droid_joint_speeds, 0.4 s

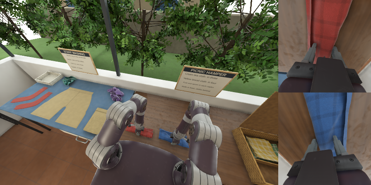R joints 6 71 23 100 1 -14 -95, 337 -221 17, 0 0 -100, 100 -3 0, 56. L joints -17 56 52 77 2 -5 -76, 333 104 16, 0 0 -100, -100 3 0, 54. Torso joints 882. Base. Head 15 48. Camera 19 20 956, 64 17 -75, 26 -97 0

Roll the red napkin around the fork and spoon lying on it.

[-0.01, 0.00, 0.00, -0.01, -0.01, 0.01, 0.01, 0.47, 0.01, -0.02, 0.03, -0.02, -0.11, 0.00, 0.10, 0.49, 0.000, 0.000, 0.000, 0.000, 0.00, 0.00]
